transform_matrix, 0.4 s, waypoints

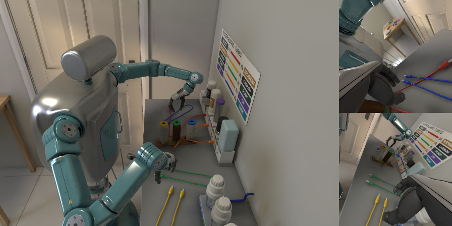R 421 -192 185, 0 -1 -100, 42 91 -1, 58, tips 15 10 124, 21 83 125, 4 83 125. L 401 375 111, 3 -6 -100, 92 39 1, 28, tips 15 -25 124, 21 -68 125, 4 -68 125. Base. Camera 511 -812 928, -10 81 -58, 99 15 3
right matrix: -0.908 0.419 0.002 0.421 0.419 0.908 -0.007 -0.192 -0.004 -0.006 -1.000 0.185; gripper: 0.058; thumb: 0.015 0.010 0.124; index: 0.021 0.083 0.125; middle: 0.004 0.083 0.125
left matrix: -0.387 0.922 0.034 0.401 0.919 0.388 -0.063 0.375 -0.072 0.007 -0.997 0.111; gripper: 0.028; thumb: 0.015 -0.025 0.124; index: 0.021 -0.068 0.125; middle: 0.004 -0.068 0.125
base: 0.000 0.000 0.000

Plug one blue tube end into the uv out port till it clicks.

right matrix: -0.908 0.419 0.001 0.421 0.419 0.908 -0.007 -0.192 -0.004 -0.006 -1.000 0.185
left matrix: 0.100 0.995 -0.001 0.369 0.994 -0.099 -0.050 0.356 -0.049 0.004 -0.999 0.097
